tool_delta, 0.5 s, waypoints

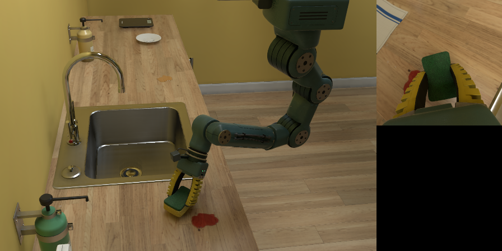R -2 869 961, -31 85 -42, -80 0 60, 50. Base. Camera 1822, 1 53 85, 100 -2 0

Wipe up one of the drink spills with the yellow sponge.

R485443521500500500497
